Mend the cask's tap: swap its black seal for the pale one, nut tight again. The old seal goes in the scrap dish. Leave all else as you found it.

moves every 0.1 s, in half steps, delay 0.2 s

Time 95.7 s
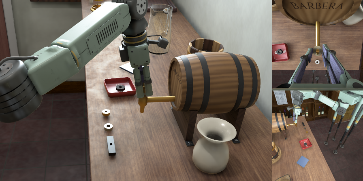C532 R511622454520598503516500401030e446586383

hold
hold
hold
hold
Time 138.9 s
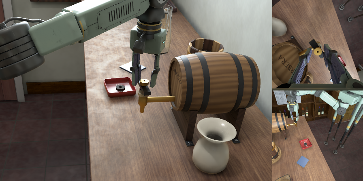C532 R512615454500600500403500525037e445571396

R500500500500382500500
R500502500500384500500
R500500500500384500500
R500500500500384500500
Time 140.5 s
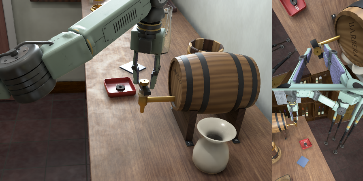C532 R512615454500600500599500490037e450583395

R500500500500382500500e496486500
R500500500500384500500
R500500500500384500500
R500502500500384500500
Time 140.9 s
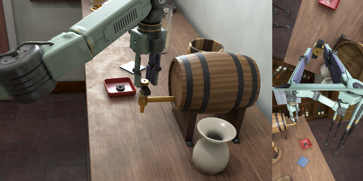C532 R512615453500600500575500566037e450583395

R500500500500386500500e497496499
R500498500500394500500e493486499
R500498500500428500500
hold
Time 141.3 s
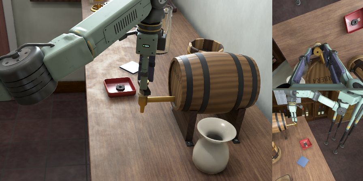C532 R512615454500600500504500600037e450584395

hold
R500500500500500500485
hold
hold
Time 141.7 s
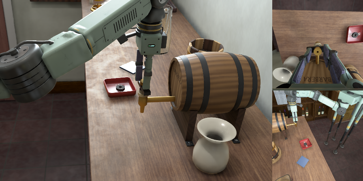C532 R512615454500600500482500598037e450582395

hold
hold
hold
R500500500500508500497
R500500500500546500500
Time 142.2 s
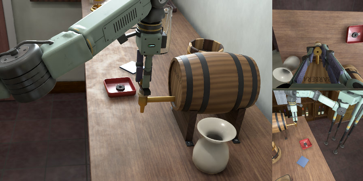C532 R512615454500600500482500598024e450582395

R500500500500588500500
R500500500500610500500
R500500500500618500500
R500500500500616500500
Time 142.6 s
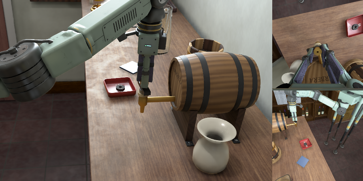C532 R512615453500600500512500599023e450581395

R500500500500616500500
R500500500500616500500
R500500500500616500500
R501500502500618500500
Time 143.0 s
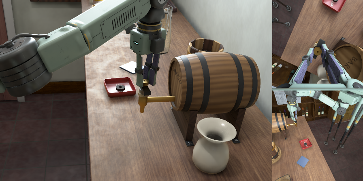C532 R512615453500600500581500558023e448578394

R501500502500614500500
R503500501500616500500e489474505
R503500501500616500500
R502500499500616500500e499494503
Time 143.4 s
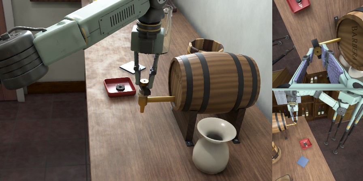C532 R512615453500600500598500480023e447575395

R502500499500614500500
R502500499500618500500e501500502
R502500499500618500500e503504501
R502500499500618500500
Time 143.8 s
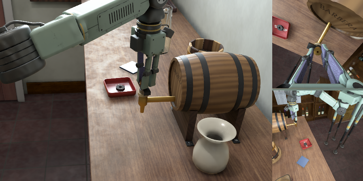C532 R512615454500600500553500415023e445572395

R502500499500616500500e503502501
R502500499500616500500e504506498
R502500499500614500500
R502500499500616500500e498496501
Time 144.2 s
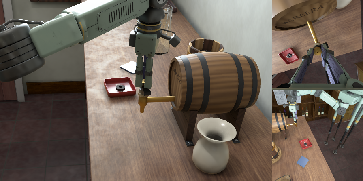C532 R512615454500600500472500404023e445572395

R502500499500616500500e503502501
R502500499500618500500
R502500499498616501500e503504501
R502500499498616501500
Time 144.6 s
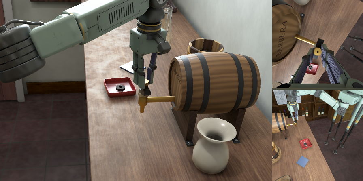C532 R512615454500600501411500455023e445572395

R502500499500608500500
R500500500500570500500
hold
R500500500500504500500
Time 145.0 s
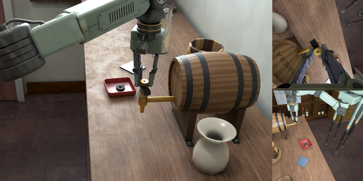C532 R512615454500600500406500533023e445571395

hold
R500500500500500500513
hold
hold
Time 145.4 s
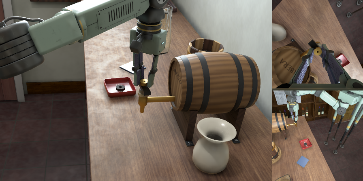C532 R512615454500600500410500545023e445570396

hold
R500500500500492500500
R500500500500454500500
R500500500500412500500
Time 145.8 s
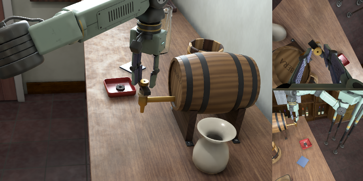C532 R512615454500600500410500544036e445570396

R500502500500388500500e511528495
R500500500500384500500
R500500500500384500500
R500498500500382500500
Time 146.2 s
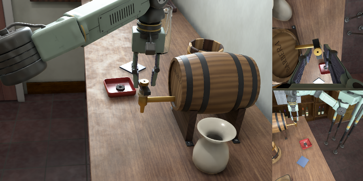C532 R512616454500600500401500485036e446573395

R500502500500382500500
R500502500500382500500
R500500500500386500500
R500500500500384500500
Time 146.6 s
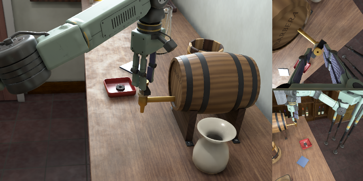C532 R512616454500600500444500417036e448578395

R502500499500384500500
R500500500500382500500
R500500500500384500500
R500500500502384499500
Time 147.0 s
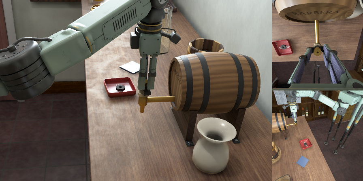C532 R512615454500600500523500403036e449581395

R500500500502384499500
R500500500500384500500e497494499
R500500500499382498500
R500500500499382498500
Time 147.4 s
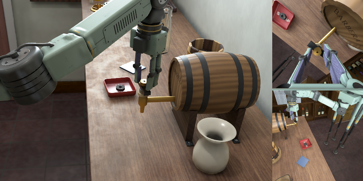C532 R512616454500600501586501450036e450584395

R500502500500382500500
R500500500500382500500e501498502
R500498500500382500500e496488500
R499498498500386500500
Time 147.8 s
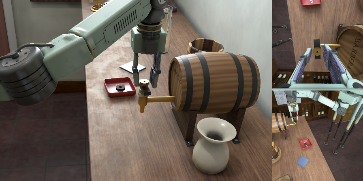C532 R512616454500600500595500531036e450584395

R500500500500384500500
R500502500500384500500
R500500500500384500500e499494503
R500500500500392500500
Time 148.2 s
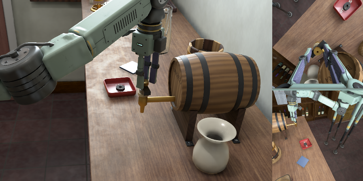C532 R512616454500600501543500590036e450583394

R500500500499428498500
R500500500500472500500
R500500500
R500500500500500500463
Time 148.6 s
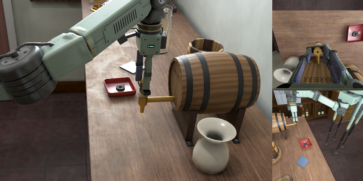C532 R512616454500600500482500598036e450583395

hold
hold
hold
hold
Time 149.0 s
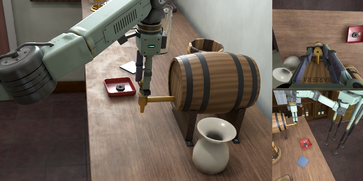C532 R512616453500600500482500598028e450583395

hold
hold
hold
R500500500500508500500
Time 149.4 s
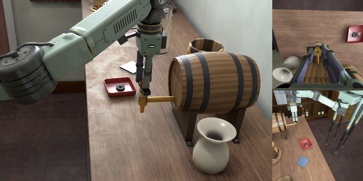C532 R512616454500600500482500598023e450583395

R500500500500546500500e496486500
R500500500500588500500
R500500500500610500500
R500500500500616500500
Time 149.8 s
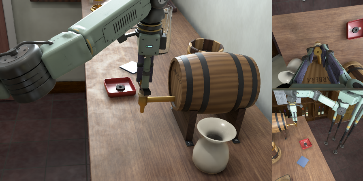C532 R512616453500600500502500600023e450582394

R500500500500614500500
R500500500500618500500
R501500502500616500500
R501500502500618500500
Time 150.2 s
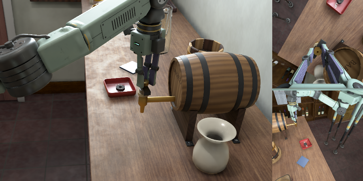C532 R512616453500600500574500567023e448579394

R501500502500616500500
R501500502500614500500
R503500501500618500500
R503500501500618500500
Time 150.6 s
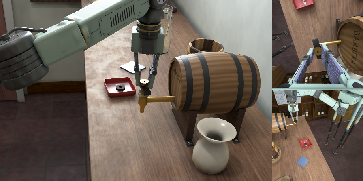C532 R512616453500600500600500491023e447576394

R503500501500618500500e497494503
R503500501500618500500
R503500501500618500500
R503500501500618500500e500502500
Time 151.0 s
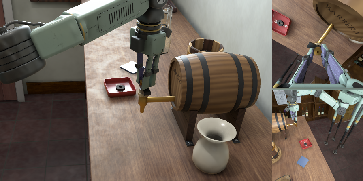C532 R512616454500600500561500421023e446572395

R502500499500616500500
R502500499500618500500e501504497
R502500499500618500500e501506497
R502500499500620500500
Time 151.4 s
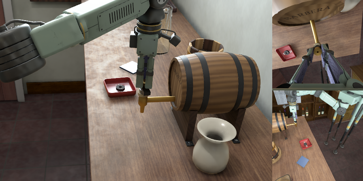C532 R512616454500600500485500401023e445572395

R502500499500620500500e500502500
R500500500500620500500e501504497
R500500500500622500500
R500500500500622500500
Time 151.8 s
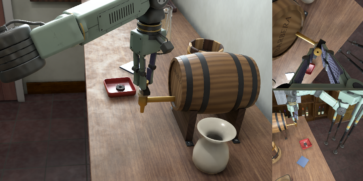C532 R512616454500600500418500443023e446572395

R500500500500622500500
R500500500498614501500
R500500500500578500500
hold
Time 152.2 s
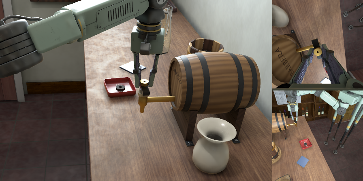C532 R512616453500600500403500522024e444570396

hold
hold
R500500500500502500513
hold
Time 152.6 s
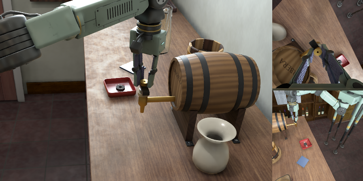C532 R512616454500600500410500543023e443568396

hold
hold
hold
hold
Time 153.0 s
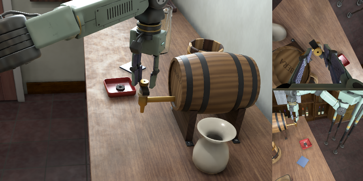C532 R512616453500600500410500544036e443568396

R500500500500478500500
R500500500500438500500
R500500500500406500500
R500500500500396500500
R500500500500394500500
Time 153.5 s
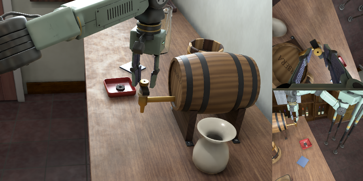C532 R512616453500600500403500526036e444569396

R500500500500394500500
R500500500500392500500
R500500500500394500500
R500500500500392500500
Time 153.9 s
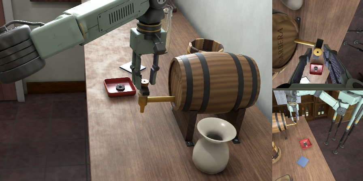C532 R512616453500600500412500453036e446573395

R500500500500392500500
R500502500500396500500
R500502500500392500500
R500500500500392500500
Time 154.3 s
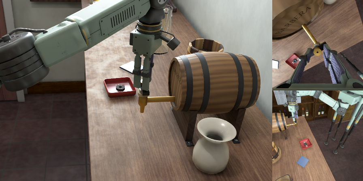C532 R512616453500600500468500405036e447576394

R500500500500392500500
R500500500500394500500
R500500500499394498500
R500500500500394500500
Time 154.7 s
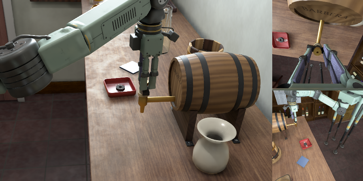C532 R512616453500600500542500409036e449580394

R500500500500394500500
R500500500500414500500
R500500500500456500500
R500500500
